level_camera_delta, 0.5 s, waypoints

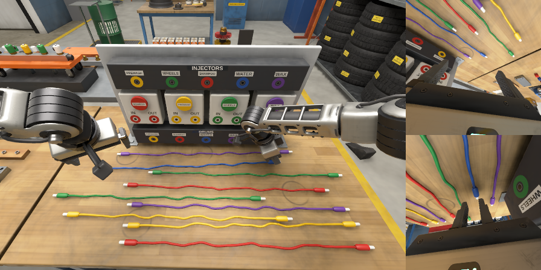R 250 504 381, 53 85 3, -5 0 100, 25. L -252 355 285, -20 90 39, -89 0 -46, 110. Base. Head 0 46. Camera 554, 0 72 70, 100 0 0

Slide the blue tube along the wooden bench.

R501536510500500500500 L500500500 B500500500
